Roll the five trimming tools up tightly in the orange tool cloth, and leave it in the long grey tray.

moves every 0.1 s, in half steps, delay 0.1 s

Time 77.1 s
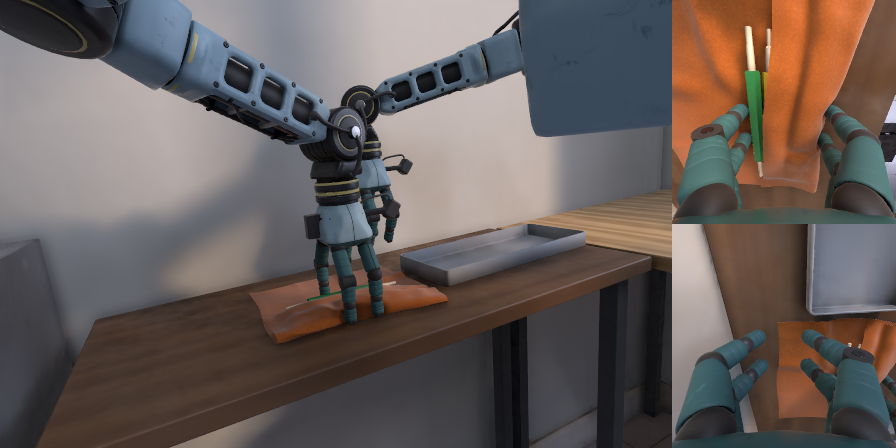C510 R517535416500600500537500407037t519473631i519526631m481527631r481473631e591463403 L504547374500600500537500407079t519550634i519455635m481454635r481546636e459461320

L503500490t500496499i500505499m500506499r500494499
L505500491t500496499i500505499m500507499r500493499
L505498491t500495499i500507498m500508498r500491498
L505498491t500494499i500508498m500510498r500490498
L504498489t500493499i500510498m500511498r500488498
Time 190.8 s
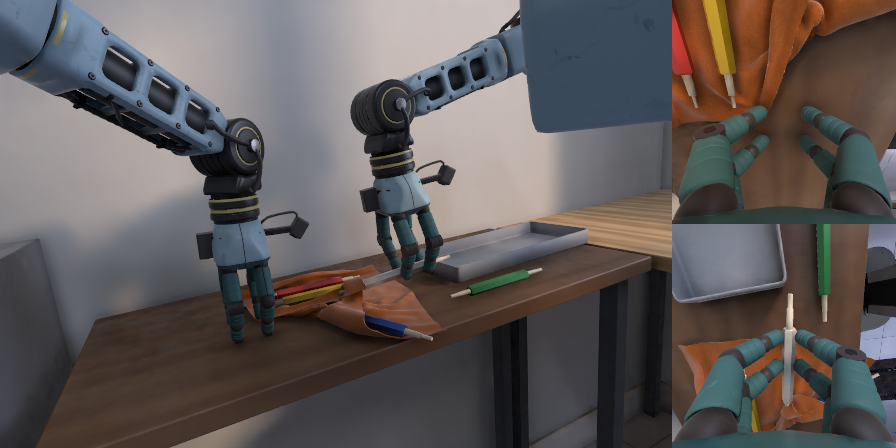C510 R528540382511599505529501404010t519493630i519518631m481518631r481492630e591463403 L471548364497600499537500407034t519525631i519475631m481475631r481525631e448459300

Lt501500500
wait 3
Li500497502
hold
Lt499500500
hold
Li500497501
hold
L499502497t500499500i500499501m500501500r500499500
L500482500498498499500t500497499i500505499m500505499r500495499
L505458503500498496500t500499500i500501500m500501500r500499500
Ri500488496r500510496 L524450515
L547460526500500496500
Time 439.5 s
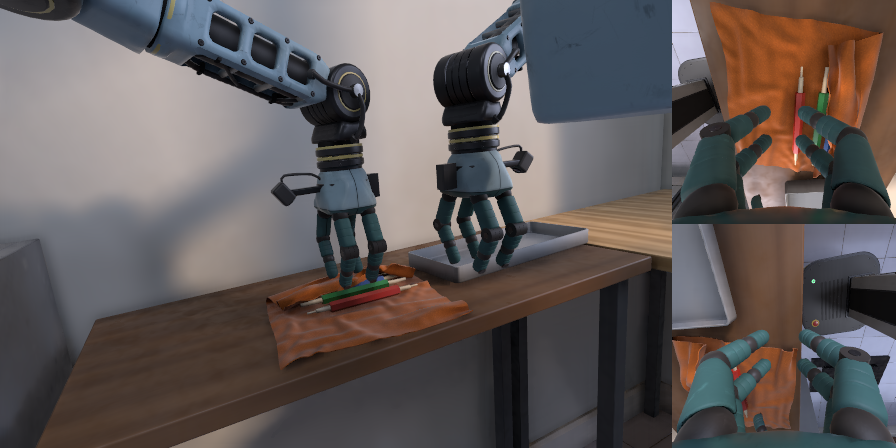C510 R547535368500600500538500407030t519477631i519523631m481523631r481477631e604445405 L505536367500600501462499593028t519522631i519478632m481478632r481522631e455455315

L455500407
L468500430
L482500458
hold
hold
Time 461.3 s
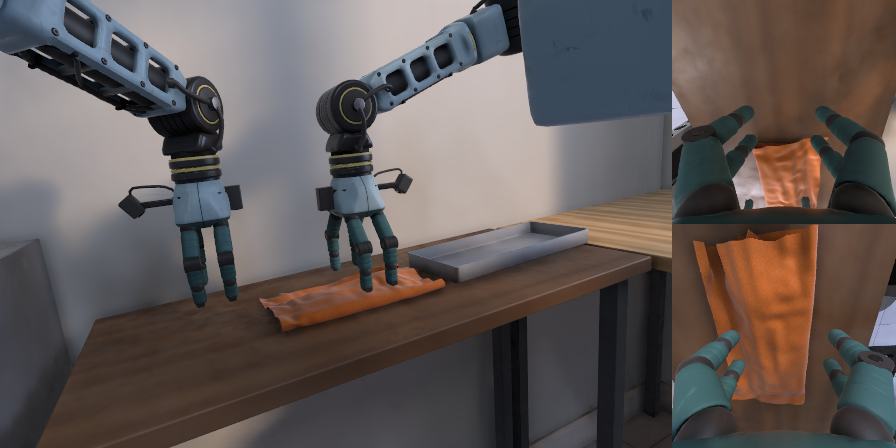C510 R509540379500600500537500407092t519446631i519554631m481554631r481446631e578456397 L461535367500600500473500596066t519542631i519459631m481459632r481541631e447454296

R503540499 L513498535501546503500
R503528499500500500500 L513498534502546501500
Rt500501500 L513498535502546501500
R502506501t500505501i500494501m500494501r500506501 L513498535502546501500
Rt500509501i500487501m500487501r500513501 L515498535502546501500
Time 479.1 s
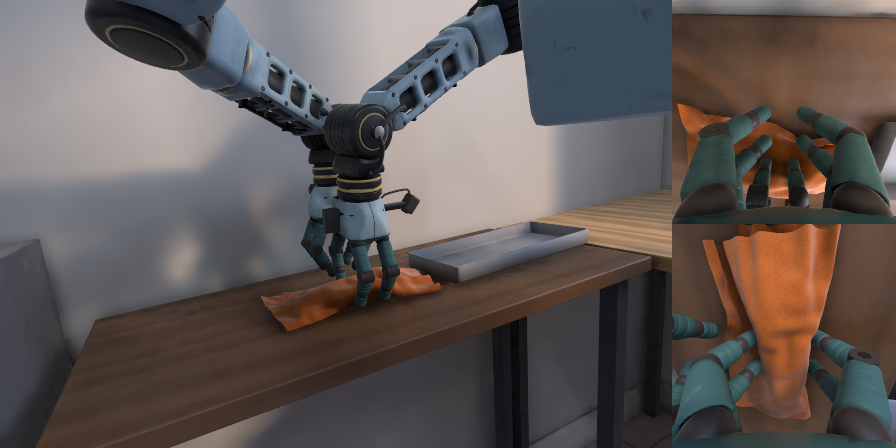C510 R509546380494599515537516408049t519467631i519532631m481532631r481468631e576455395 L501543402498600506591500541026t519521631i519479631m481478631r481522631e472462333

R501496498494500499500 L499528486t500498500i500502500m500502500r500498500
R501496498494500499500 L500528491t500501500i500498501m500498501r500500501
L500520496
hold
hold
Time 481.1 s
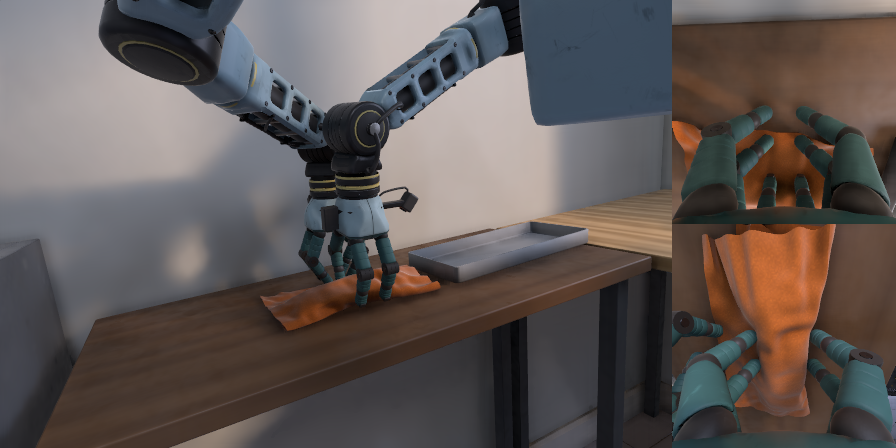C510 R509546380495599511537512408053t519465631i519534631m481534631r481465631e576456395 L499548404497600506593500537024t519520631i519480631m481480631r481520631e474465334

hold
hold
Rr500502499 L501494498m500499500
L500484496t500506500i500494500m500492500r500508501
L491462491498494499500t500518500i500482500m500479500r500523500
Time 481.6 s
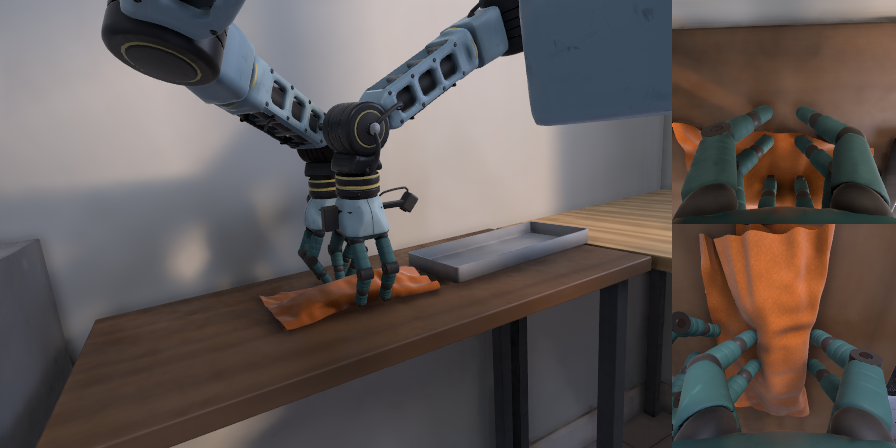C510 R509546380495599511537512408053t519465631i519534631m481534631r481465631e576455395 L499548404497600506593500537024t519520631i519480631m481480631r481520631e474466334

L475446484496486498500m500482500r500518500
Rr500500501 L447444468497464496500m500488500r500511499
L423454453497444496500m500496500
L406464442498426495500
R500500500t500498500i500502500m500502500r500498500 L402470433498416495500
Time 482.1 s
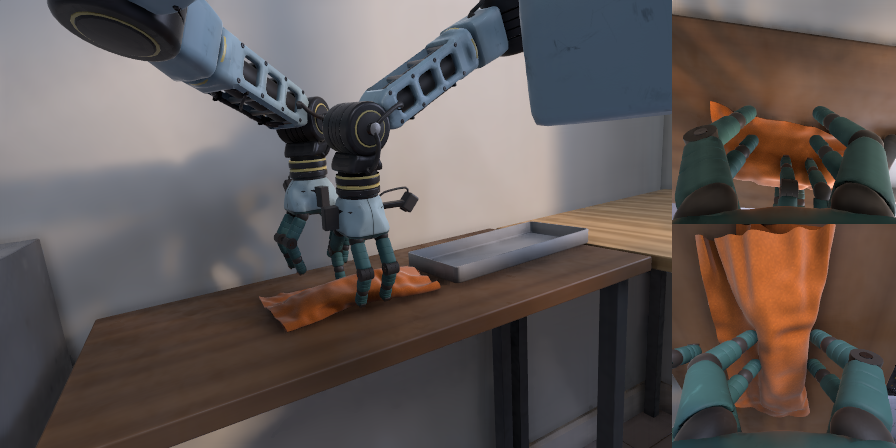C510 R509546380495599511537512408053t519466631i519534631m481534631r481466631e576455395 L491539399498600505584499555058t519538631i519463631m481462631r481538631e468461329

R502502501496500498500 L408474427497410496500
R502504501495500497500i500501500 L418478421496408495500
R502506501493500496500 L429480418495406497500
R501506503492500498500i500501500m500501500r500499500 L438482414495406497500e454480425
R501506503490500497500 L443482412496404498500e460476423
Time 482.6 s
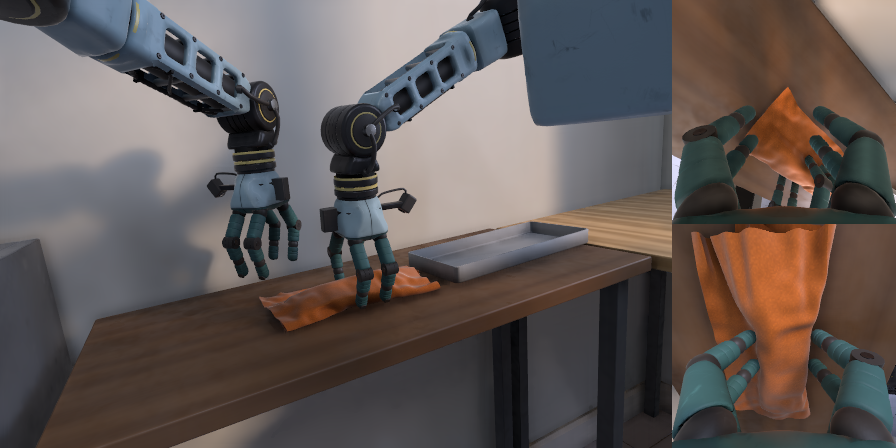C510 R509546380497600508537509408056t519464631i519536631m481536631r481464631e576456396 L474534385499600503538498592059t519538631i519462631m481462631r481538631e455456315

R501508503490500497500 L448482412496404498500
R502510501489500496500 L448482412497404496500
R503510499489500496500 L451484419497410496500
Rr500501500 L465488440496434498500
L481494464
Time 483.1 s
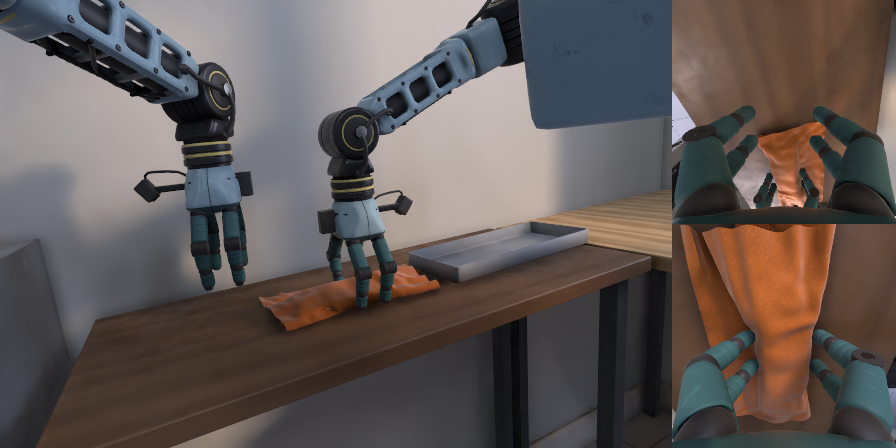C510 R509547380499600502537502407059t519462631i519537631m481537631r481462631e577459396 L464531368500600502477498597059t519538631i519462631m481462631r481538631e447453298

R503506499r500502500
Rt500503500i500495500m500495500r500505500 L500498496498494499500
Rt500507499i500490499m500490499r500510499 L501498498
Rt500508500i500488499m500488499r500512499
Rt500505500i500493500m500493500r500508500
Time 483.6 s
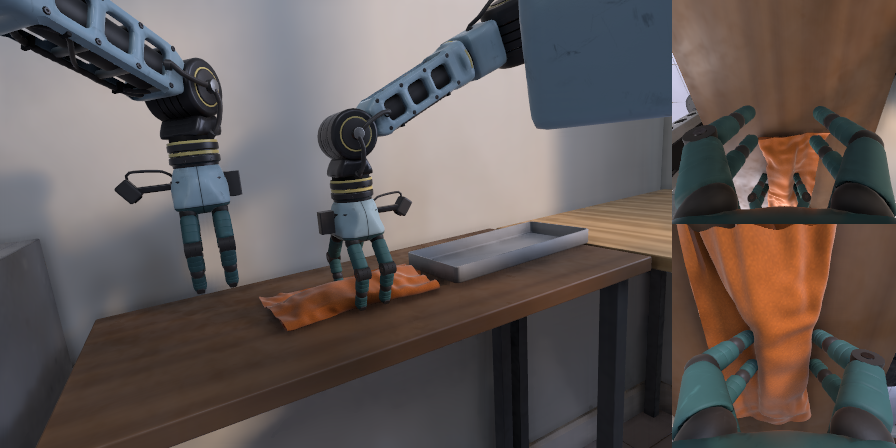C510 R509548381499600501537501407057t519463631i519536631m481536631r481463631e577460396 L462531365500600500466500594059t519538631i519462631m481462631r481538631e446453294

Rt500504500i500495500m500494500r500506500
Ri500496500m500495500r500504500
Rt500503500i500496500m500496500r500504500
Ri500497500m500496500r500503500
Ri500495500m500495500r500505500
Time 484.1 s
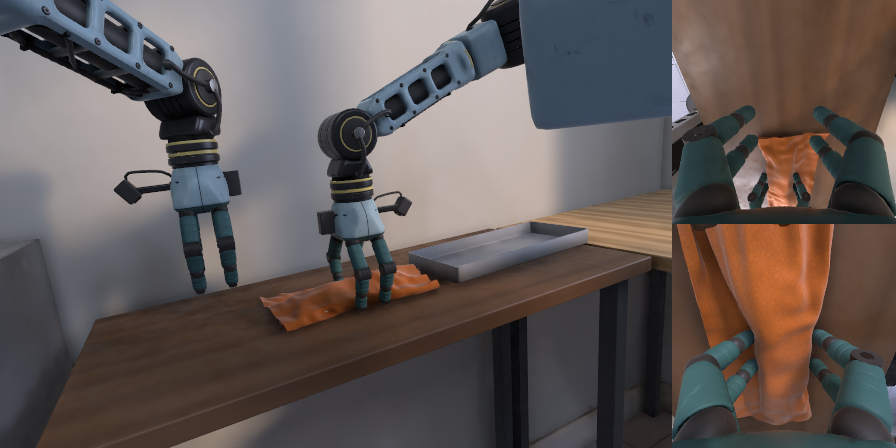C510 R509548380499600501537501407057t519463631i519536631m481537631r481463631e577460396 L462531365500600500466500594059t519538631i519462631m481462631r481538631e446453294

Rt500506500i500491499m500491499r500508499
hold
hold
hold
hold
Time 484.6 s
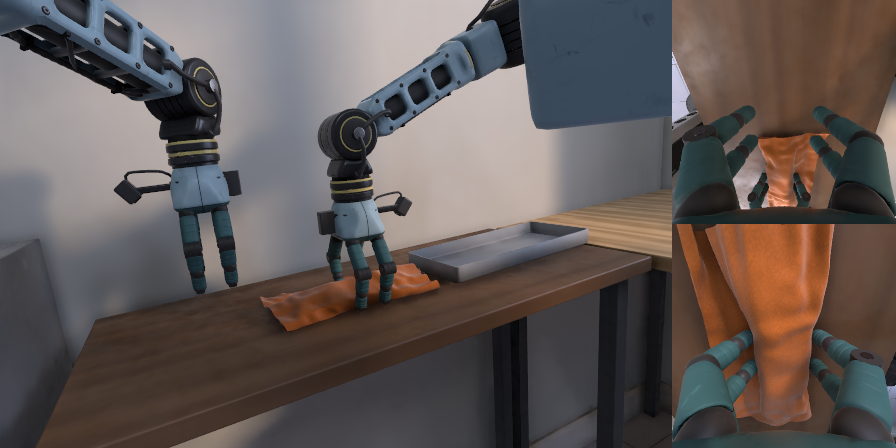C510 R509548381500600500537501407057t519463631i519536631m481536631r481463631e577460396 L462531365500600500466500594059t519538631i519462631m481462631r481538631e446453294

Rm500492499r500507500
Rt500505499i500494499m500493499r500507499
Rt500505499i500494499
Rt500505499m500493499
Rt500504500i500496500m500493499r500507499
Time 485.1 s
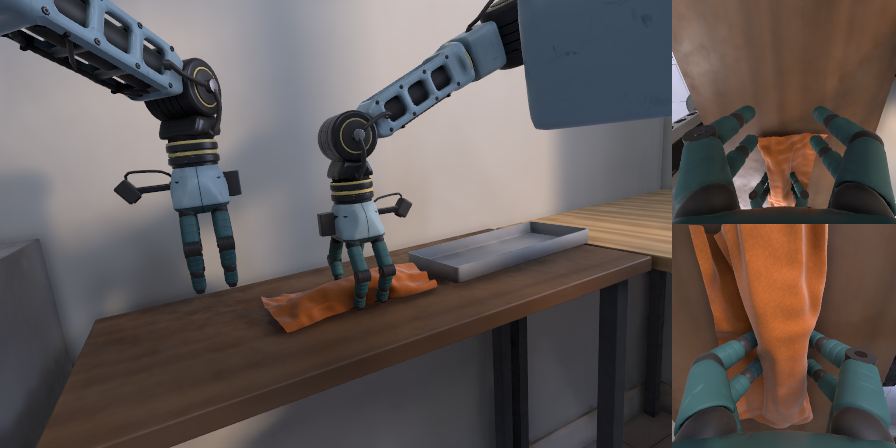C510 R509548380500600500537500407039t519471630i519526630m481529631r481470630e577460396 L462531365500600500466500594059t519538631i519462631m481462631r481538631e446453293

Ri500496500m500493499
Rt500503500i500496500m500493499r500507500
Rt500503500i500496500m500493499r500507500
Rt500503500i500496500
Ri500496499m500493499r500507499
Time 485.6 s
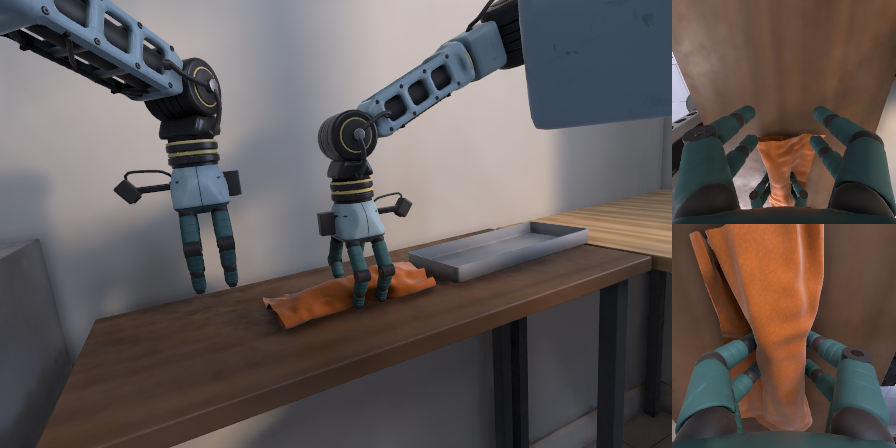C510 R509548380500600500537500407032t519475630i519523630m481526630r481473631e577460396 L462531365500600500466500594059t519538631i519462631m481462631r481538631e446453294

Rt500503500i500495499m500492499
Rr500506499
Rt500503499r500506499
Rr500507499
Rt500503499i500496499m500493499
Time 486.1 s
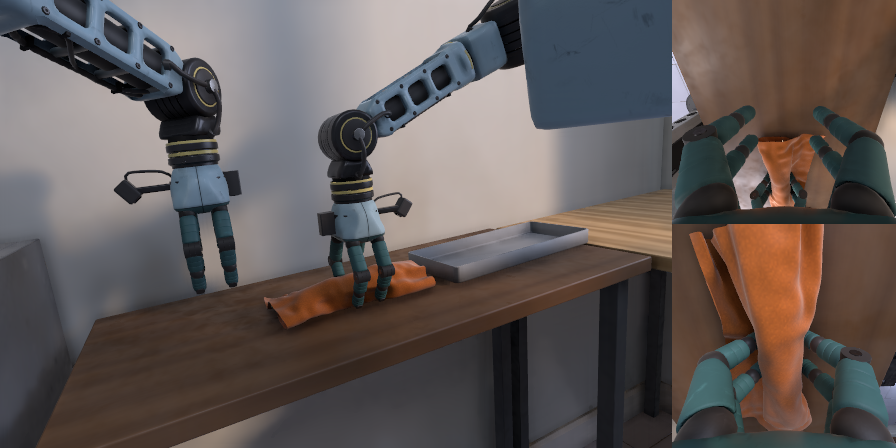C510 R509548380500600500537500407029t519476630i519522630m481524630r481476631e577460396 L462531365500600500466500594059t519538631i519462631m481462631r481538631e446453294

hold
Rt500503500i500496499
hold
Ri500496500m500495499r500505499
Rt500503500
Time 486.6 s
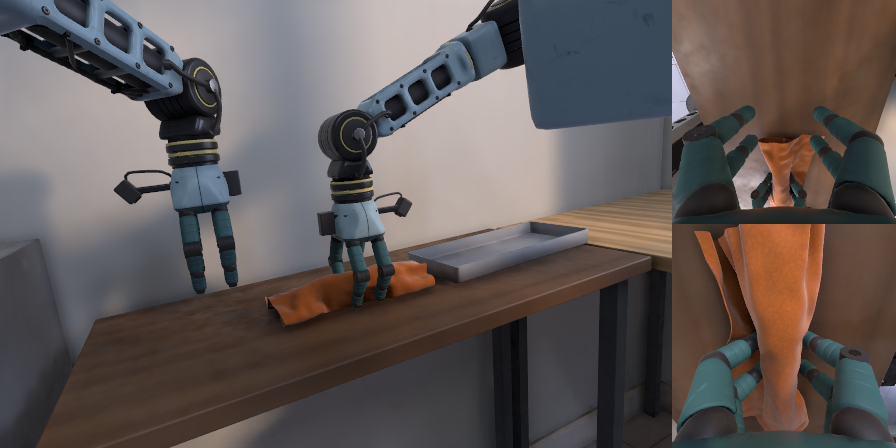C510 R509548380500600500537500407027t519478630i519521630m481521630r481478630e577460396 L462531365500600500466500594059t519538631i519462631m481462631r481538631e446453294

Ri500496499m500495499
Ri500495499m500494499r500505499
Rt500503499r500506499
hold
hold
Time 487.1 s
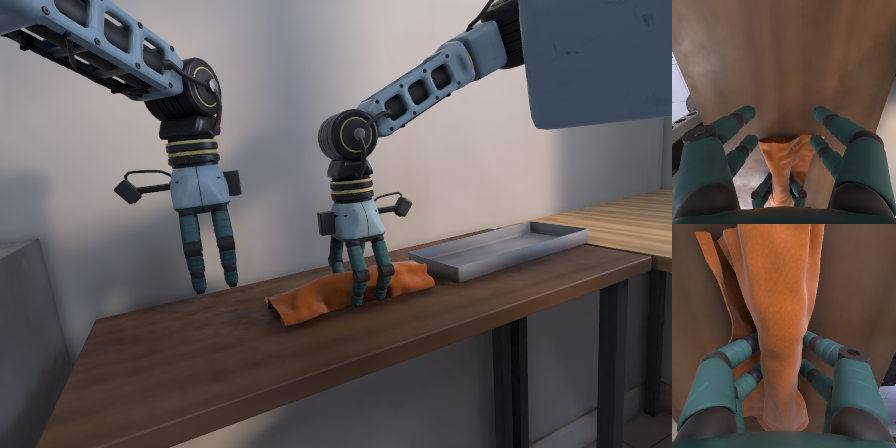C510 R509548380500600500537500407026t519478631i519520630m481521630r481478630e577460396 L462531365500600500466500594059t519538631i519462631m481462631r481538631e446453294

hold
hold
hold
hold
hold
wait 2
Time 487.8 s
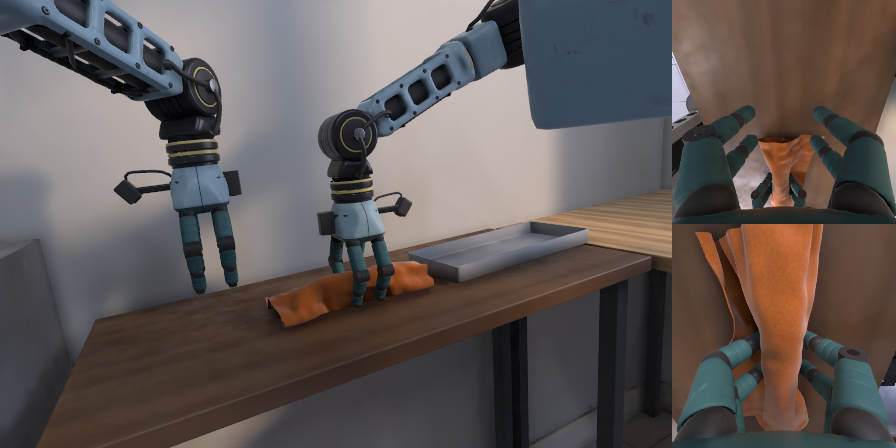C510 R509548380499600500537500407025t519479630i519520630m481521630r481479630e577460396 L462531365500600500466500594059t519538631i519462631m481462631r481538631e446453294

hold
hold
hold
hold
Rt500503500i500496499m500494499
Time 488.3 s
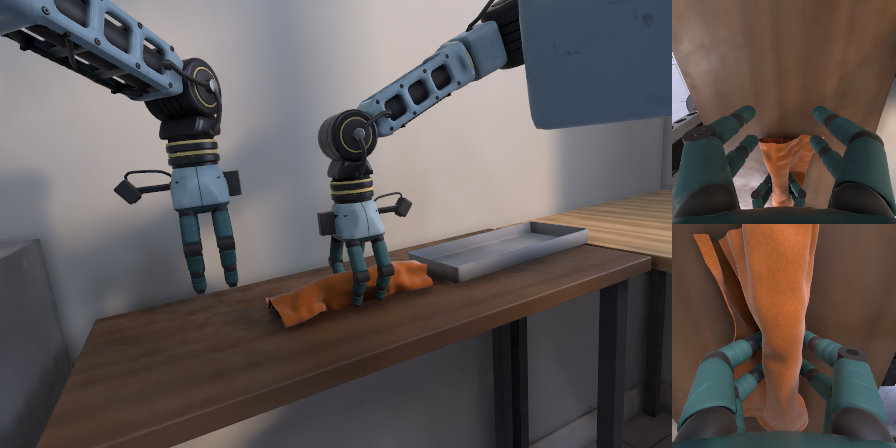C510 R509548380500600500537500407024t519479630i519519630m481521630r481479630e577460396 L462531365500600500466500594059t519538631i519462631m481462631r481538631e446453294

hold
hold
Ri500495499r500506499
Rt500503499
hold
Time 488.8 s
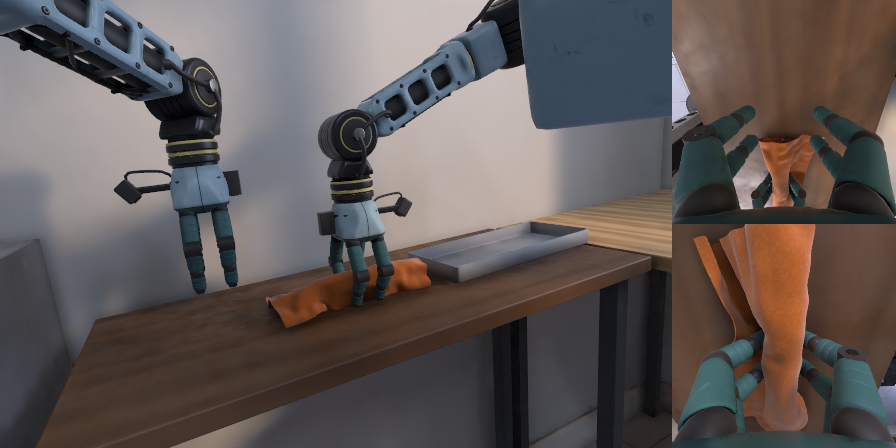C510 R509548380500600500537500407023t519480631i519519630m481521631r481479631e577460396 L462531365500600500466500594059t519538631i519462631m481462631r481538631e446453294

Rm500493498
hold
hold
R503496499
R503488499
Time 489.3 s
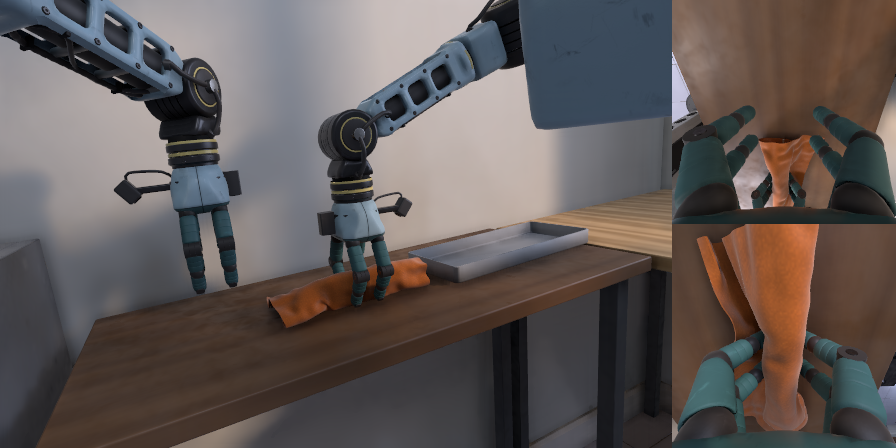C510 R509548380500600500537500407022t519480630i519519630m481520630r481479631e577460396 L462531365500600500466500594059t519538631i519462631m481462631r481538631e446453294

R503480499
R503476499m500494499
R503468499
R505464498t500503499i500497499m500495499r500505498
R506456497t500502500i500497500
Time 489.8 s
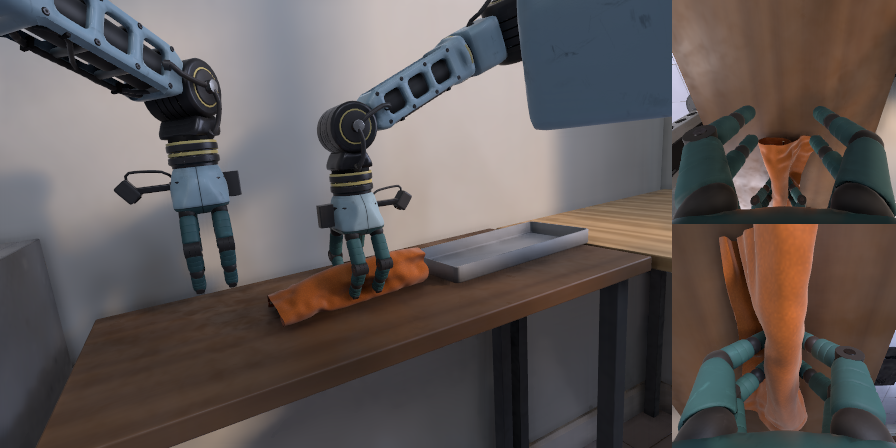C510 R509545380500600500537500407018t519482630i519516630m481517630r481482630e577458396 L462531365500600500466500594059t519538631i519462631m481462631r481538631e446453293

R508452498
R514446496t500502500r500504499
R521446495i500497499m500495499r500505499
R529446493
R539448492498498499500
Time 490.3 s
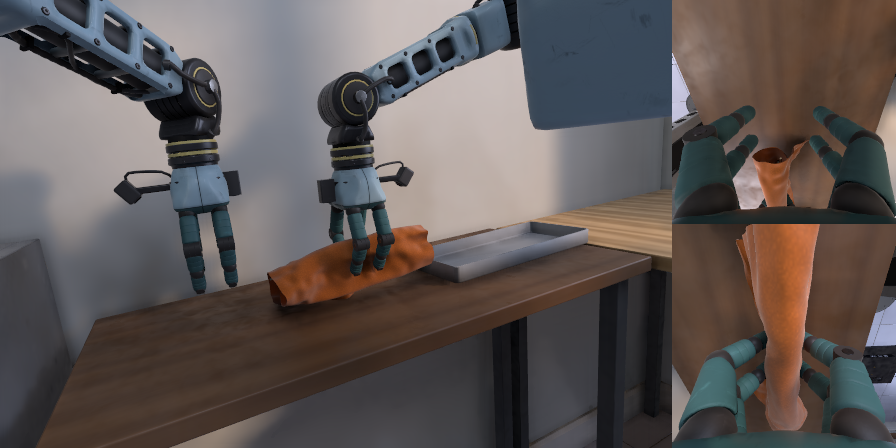C510 R510536380499600500537501407016t519483630i519515630m481517630r481483630e580453398 L462531365500600500466500594059t519538631i519462631m481462631r481538631e446453293

R534458491t500502500i500496499
hold
R513488498
Rm500494499r500505499
Rt500503499
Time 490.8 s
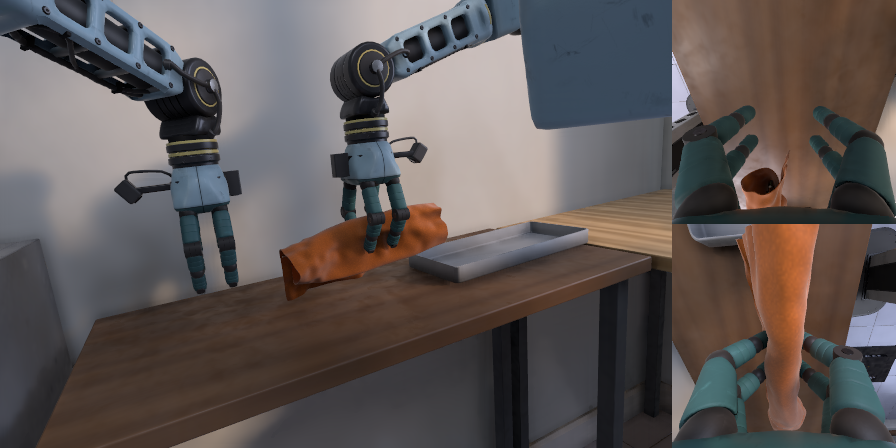C510 R515529379499600500538500408015t519483630i519515630m481517630r481483630e585449400 L462530365500600500466500594059t519538631i519462631m481462631r481538631e446453293

hold
Rm500494498r500506499
Ri500495498
Rt500504499
hold
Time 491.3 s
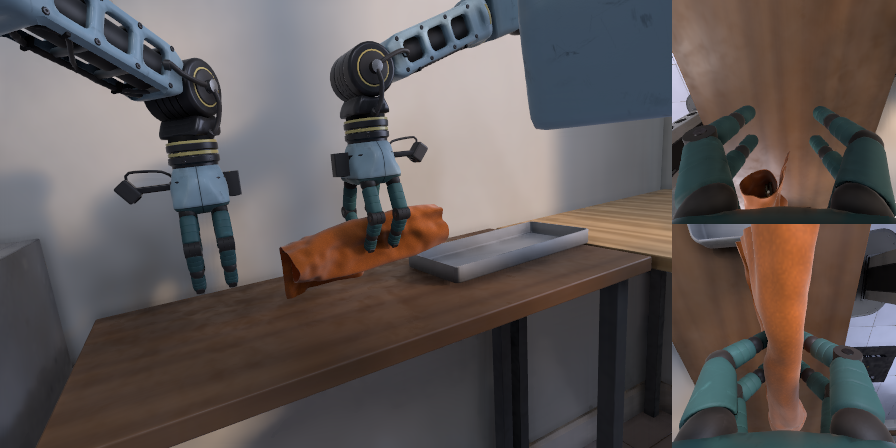C510 R516529379500600500538500408016t519483630i519515631m481515631r481485630e585449400 L462531365500600500466500594059t519538631i519462631m481462631r481538631e446453293

hold
hold
hold
Rm500494498
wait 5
R483502511 L504502509499528502500
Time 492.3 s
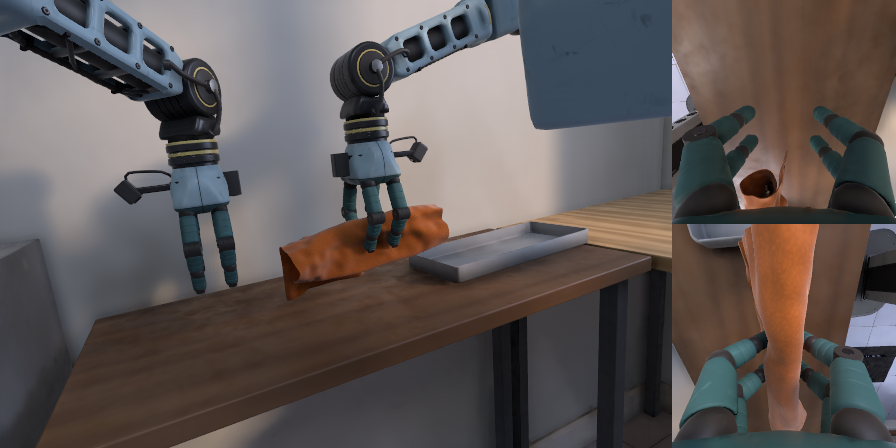C510 R516529379500600500538500408016t519484630i519516630m481515631r481485630e585449400 L462531365500600500466500594059t519538631i519462631m481462631r481538631e446453293

R462506523 L505506521499554502500t500495500i500505500m500506500r500495500
R447514530502502501500 L508510532499576502500m500510500
R445520529 L510512535500582500500t500495500i500505500m500505500r500495500
R460532515 L516512538502580501500t500495500i500505500m500505500r500495500
R480542498 L522510539504574502500t500495500i500505500m500503500r500495500
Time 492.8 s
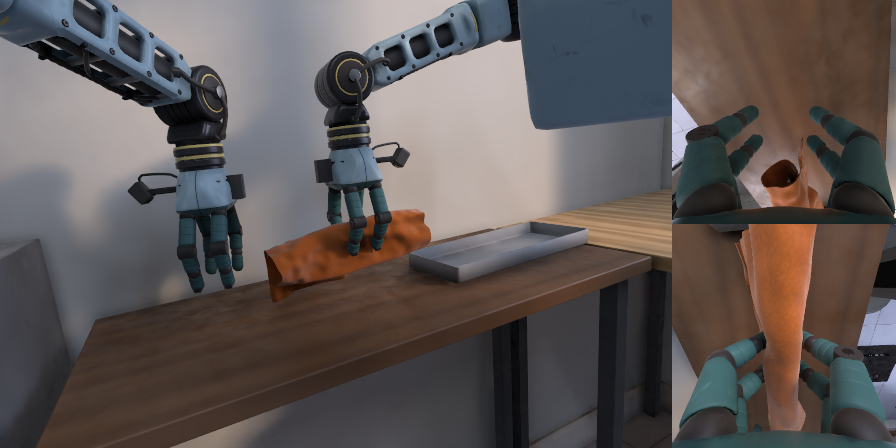C510 R509531383500600500538500407016t519484630i519516630m481515631r481485630e580452397 L462532369500600499498501600051t519533631i519466631m481469631r481534631e447454298

R500544479 L526510539504568502500r500495500
R512540470 L530508541504562502500t500497500i500506499m500506499r500495499e519500545
R517534461 L531508540503558504500t500500501i500501500m500501500r500499500e520500543
R518530459e495504497 L531508540504556505500t500499500i500501500r500499500
R515522465t500499500i500499500m500497499r500502499 L529508539504556505500m500499500
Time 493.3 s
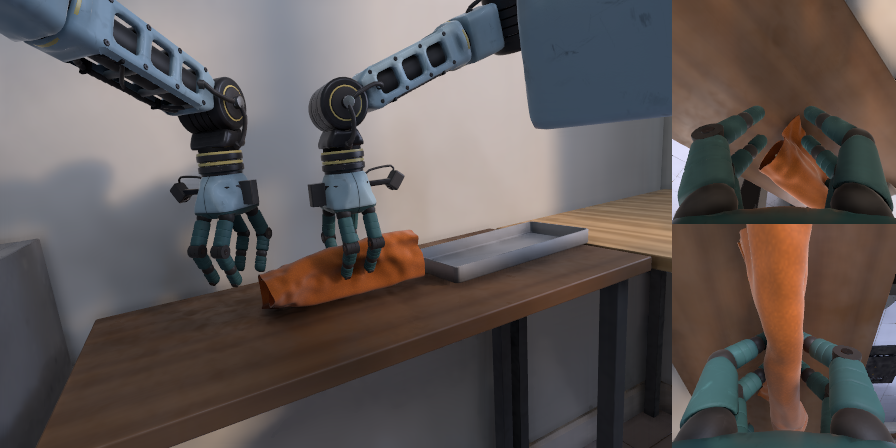C510 R507539380500600500537500407011t519486630i519513629m481515631r481485630e577456396 L467534377499600501543499590039t519528631i519473631m481473631r481528631e450455306

R512516474t500496501i500504501m500502500r500498500 L529508539505556503500
R511512481t500494502i500507502m500505501r500496501 L531508540504556502500
R508510486t500492501i500510501m500508500r500492501 L530508537504554502500
R506510489t500492501i500509501m500509501r500491501 L522506526504540502500
R504510493m500506500 L515502515
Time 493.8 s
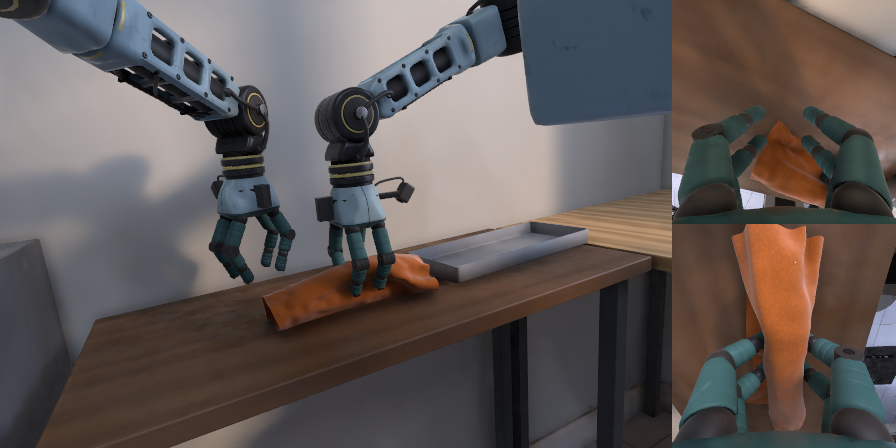C510 R509542375500600500537501407021t519481631i519518631m481519631r481481631e576456396 L472536385498600504573499568039t519528631i519472631m481472631r481528631e454456313

R506508494t500497500
R505508496t500495500i500506500m500505500r500495500
R503508495
R502508496
R499508497
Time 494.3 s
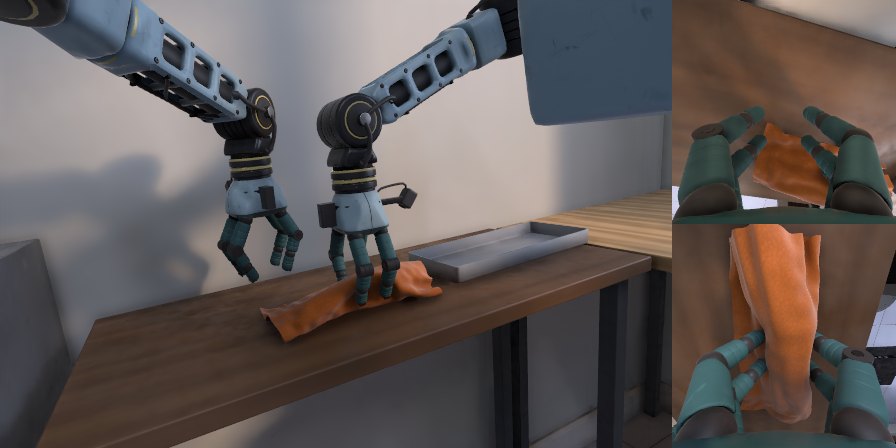C510 R510544374500600500537500407036t519473631i519526631m481527631r481474631e576457395 L473537387498600505580499560039t519528631i519472631m481472631r481528631e455456315

R499508497t500496500i500505500m500505500r500495500
R497510496t500495500i500504500m500504500r500495500
R497510496r500495500
R497508496t500497500r500497500
R497506496t500498500i500502500m500502500r500497500
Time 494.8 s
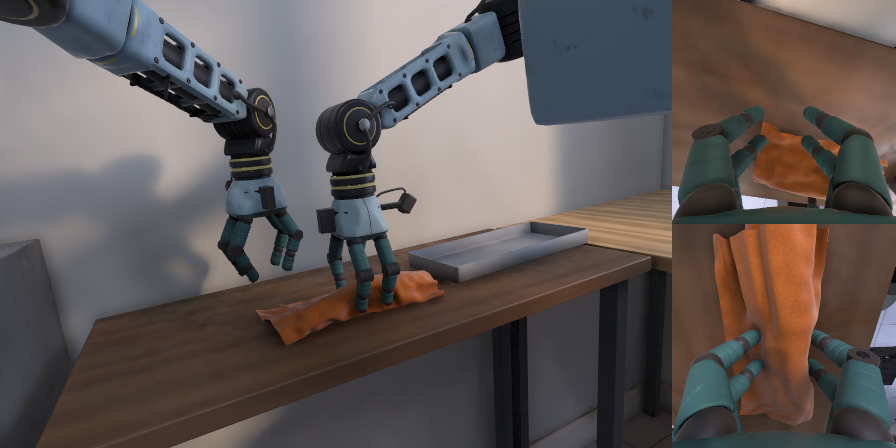C510 R509546373500600500537500407049t519467631i519532631m481532631r481467631e575458395 L473537387498600505580498560039t519528631i519472631m481472631r481528631e455457315

R496502495504500502500r500499500
R496500495509500505500t500499499
R494496494513500505500t500500499r500501500
R497494494515500506500t500501500
R497494494515500506500t500503500i500496499m500495499r500504499
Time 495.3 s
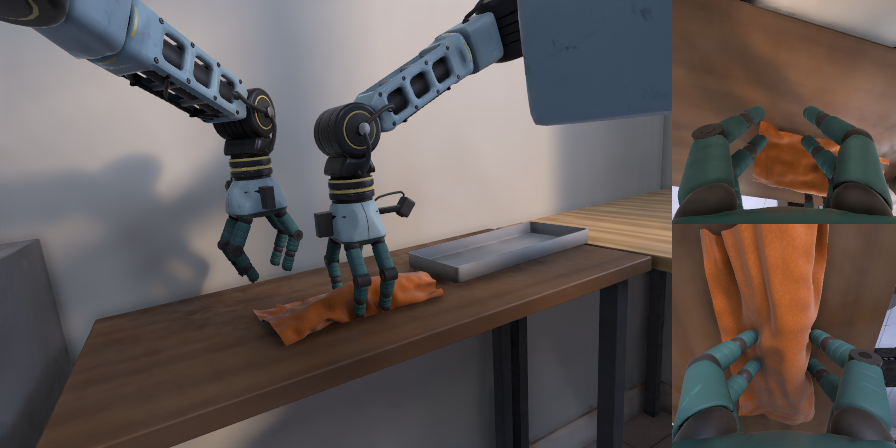C510 R508547373498600504537504407053t519465631i519534631m481533631r481465631e574458394 L473537387498600505580498560039t519528631i519472631m481472631r481528631e455456315

R497494494515500506500t500505500i500492499m500492499r500507499
R497496496m500492499r500507499
Rt500504500
Rr500503500
Rt500502500
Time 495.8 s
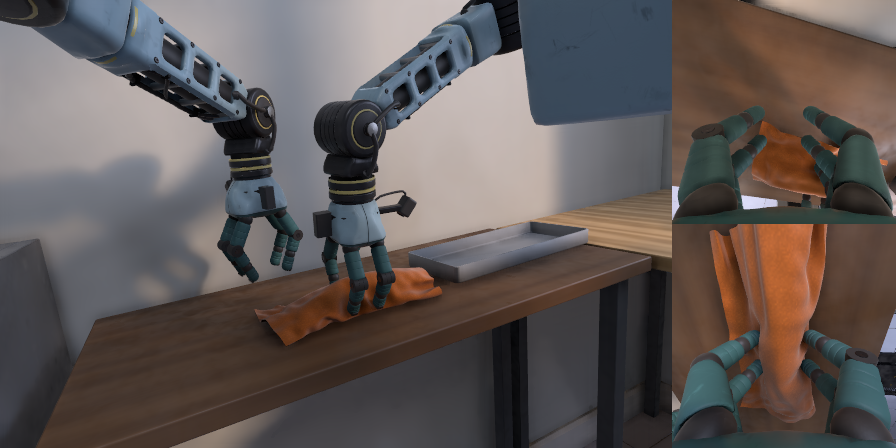C510 R507546372495599512537513408042t519470631i519527630m481526630r481471630e572455392 L473537387498600505580498560039t519528631i519472631m481472631r481528631e455456315

hold
hold
hold
Ri500500501m500500501r500500501 L529504505499514502500t500496500i500505500m500505500r500495500
R504500497t500497501i500503501m500504501r500497501 L557510508499526502500
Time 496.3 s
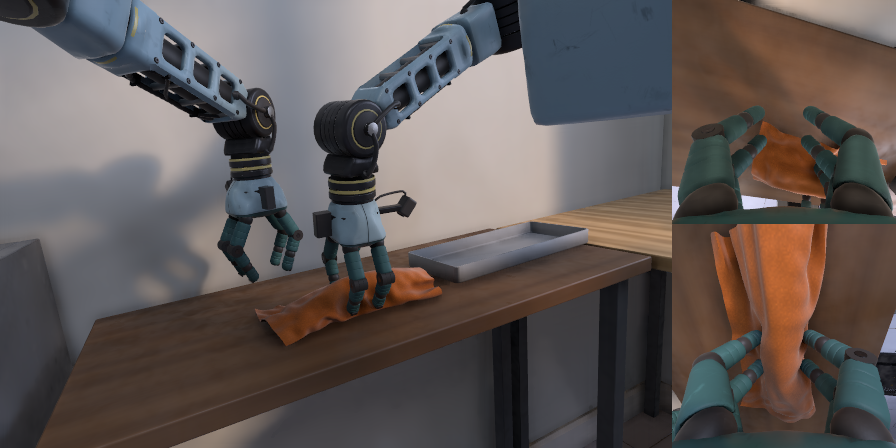C510 R507546372495599512537513408040t519471631i519527630m481526630r481472630e572455392 L473537387498600505580498560039t519528631i519472631m481472631r481528631e455457315

Rt500495501i500507501m500508501r500494501 L582514513499536502500t500499500i500502500m500502500r500498500
R505500496t500494500i500507500m500508500r500494500 L591516513499538502500t500495499i500507498m500507498r500493498
Rr500495500 L587518511499532502500t500498499i500503499m500503499r500497499
R503498495i500503500 L580520507500524500500t500495499i500508498m500509498r500492498
R503498495498500499500 L572522503t500501501i500498501m500498501r500502501
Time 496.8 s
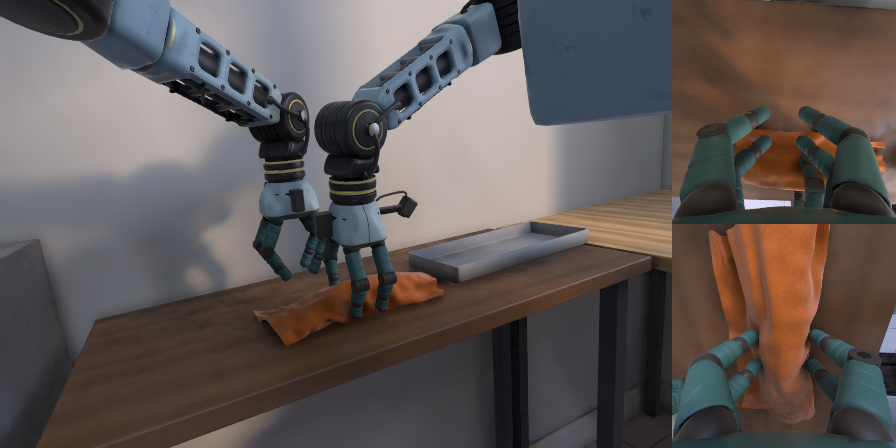C510 R507546372495599512537513408051t519466631i519533631m481533631r481467631e572455392 L485539389498600505589500545029t519523631i519478630m481478630r481522630e459458321

Rm500501500 L564524501
L553526499
L539528499
L523528499
L513528498
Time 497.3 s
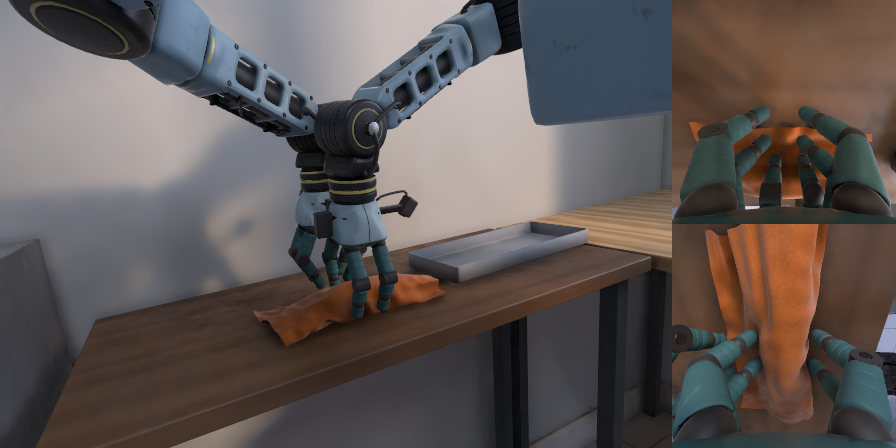C510 R507546371495599511537512408054t519465631i519535631m481535631r481465631e572455392 L498544391498600505593500538029t519523631i519478631m481478631r481523631e464461326

L505520498
hold
hold
hold
hold
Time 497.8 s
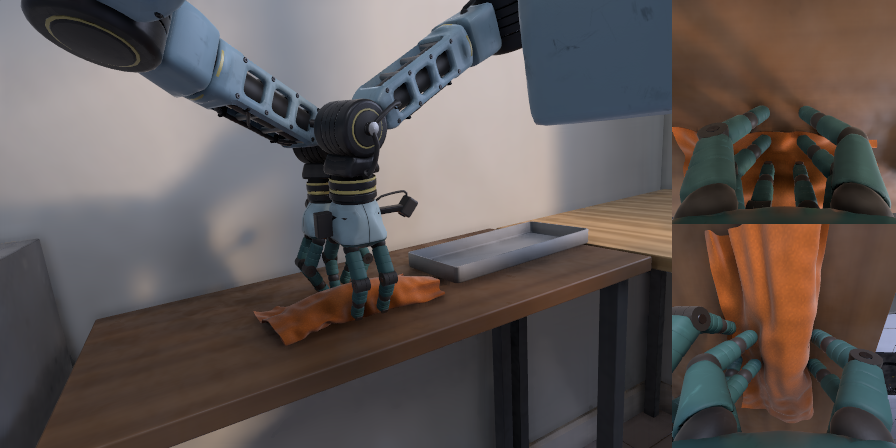C510 R507546371495599511537512408054t519465631i519535631m481535631r481465631e572455392 L499548391498600505593500538029t519523631i519477631m481477631r481523631e465463327

hold
hold
L500500504
L496500511
L495500518m500499500
L494500519
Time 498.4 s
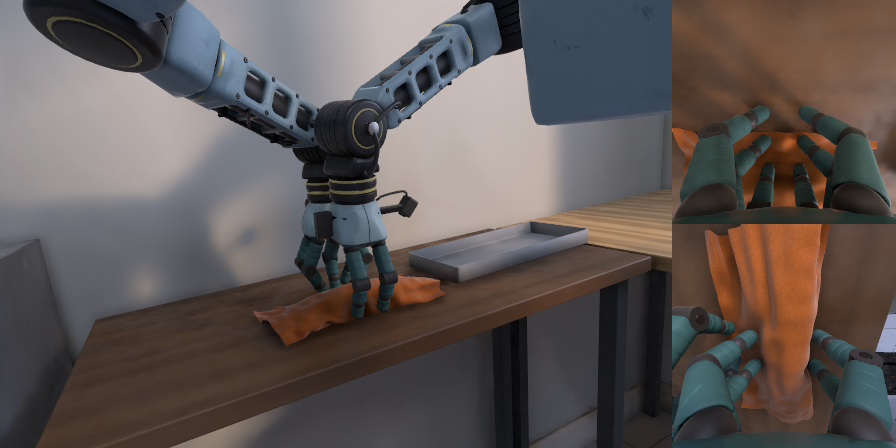C510 R507546371495599511537512408054t519465631i519535631m481535631r481465631e572456392 L499548391498600505593500538029t519523631i519477631m481477631r481523631e465463327

L494500519
L494500519
L493500521
L493500521
Rt500501500 L494500519
